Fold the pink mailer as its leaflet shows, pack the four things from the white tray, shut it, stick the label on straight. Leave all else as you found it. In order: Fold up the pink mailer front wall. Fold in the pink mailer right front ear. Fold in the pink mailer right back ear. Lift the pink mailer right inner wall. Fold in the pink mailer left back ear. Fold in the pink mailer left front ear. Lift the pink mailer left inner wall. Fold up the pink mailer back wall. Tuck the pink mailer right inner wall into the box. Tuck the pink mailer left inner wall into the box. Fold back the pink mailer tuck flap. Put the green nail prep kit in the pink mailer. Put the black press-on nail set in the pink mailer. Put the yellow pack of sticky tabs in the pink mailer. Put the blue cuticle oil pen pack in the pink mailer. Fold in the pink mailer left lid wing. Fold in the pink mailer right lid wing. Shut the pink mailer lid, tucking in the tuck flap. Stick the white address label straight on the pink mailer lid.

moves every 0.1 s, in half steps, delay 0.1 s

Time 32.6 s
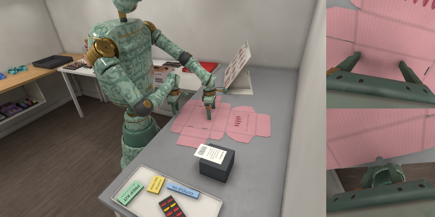C531 R501664505500600500459500409041e461613445 L552664491508600496459500409110e526599561

hold
hold
R507502495500504500500
R514500493500508500500
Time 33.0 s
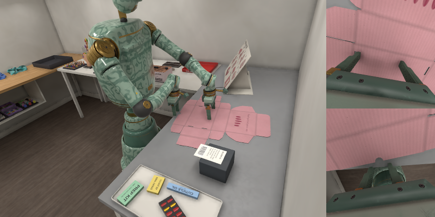C531 R501664505500600500459500409041e461613445 L552664491508600496459500409110e526599561

R521500488498506502500
R518500492498504502500
R512498494505502497500
R510498494508502494500
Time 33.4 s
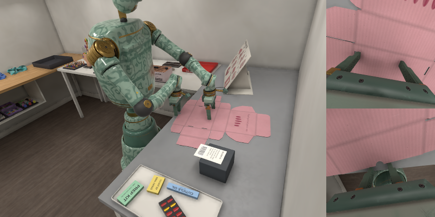C531 R503664504500600501456501410041e461613444 L552664491508600496459500409110e526599561

R510496494510502494500
R509496496510500494500
R509496496505494495500
R508498494498488498500
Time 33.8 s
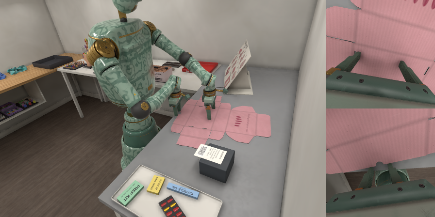C531 R503664504503600508457508410041e459613442 L552664491508600496459500409110e526599561

R508498494489490504500
R509496496480496508500
R511492496476498507500
R511490496479500503500
